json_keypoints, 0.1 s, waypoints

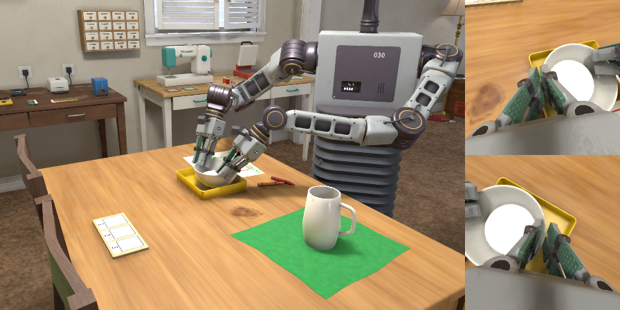R 375 -523 76, 44 -15 -88, -50 -86 -11, 14. L 468 -415 80, 24 -61 -76, -72 -63 28, 6. Camera 1625 -110 571, -91 -22 -34, -24 97 1
{"right": {"points": [321.7, -504.9, 182.3, 383.3, -508.1, 78.0, 366.6, -537.1, 74.4]}, "left": {"points": [439.4, -341.7, 170.8, 458.8, -422.9, 83.6, 477.3, -406.8, 76.4]}}

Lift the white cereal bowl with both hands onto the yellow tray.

{"right": {"points": [321.6, -504.8, 182.2, 388.7, -498.0, 79.1, 360.8, -546.4, 73.0]}, "left": {"points": [439.8, -339.8, 170.4, 447.4, -430.4, 87.4, 488.0, -396.1, 72.1]}}
